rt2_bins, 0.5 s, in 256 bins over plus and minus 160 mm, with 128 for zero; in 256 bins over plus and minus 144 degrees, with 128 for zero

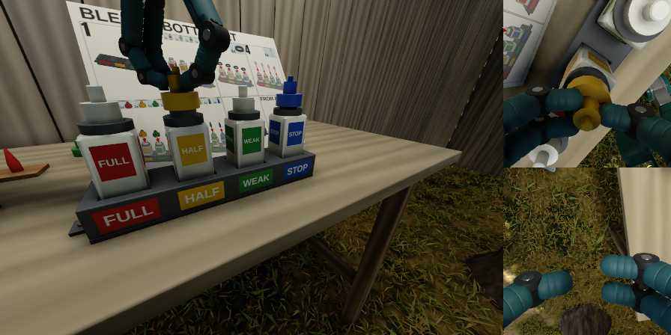R 358 -260 254, 1 1 -100, 94 34 1, 20, tips 0 -19 129, 12 18 131, -12 18 131. L 406 80 142, 0 0 -100, -49 -87 0, 10, tips 0 16 130, 12 -11 130, -12 -12 130. Base. Head 0 25. Camera 188 0 148, 91 0 -42, 0 -100 0

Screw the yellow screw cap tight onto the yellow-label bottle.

0 128 128 128 128 128 128 214 128 128 128 128 128 128 128 128 128 128 128 128 128 128 75 255 128 128 128 128 128 128 128 128 128 128 128 128 128 128
